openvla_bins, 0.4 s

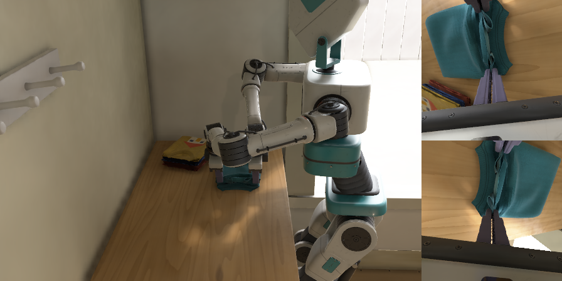R 173 148 1760, 8 67 74, 9 -74 66, 4. L 36 146 1777, 9 67 74, -8 74 -67, 4. Base. Camera 887, -4 -91 -40

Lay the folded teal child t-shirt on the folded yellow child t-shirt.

128 129 128 129 129 127 63 128 129 128 129 128 128 64 128 128 128
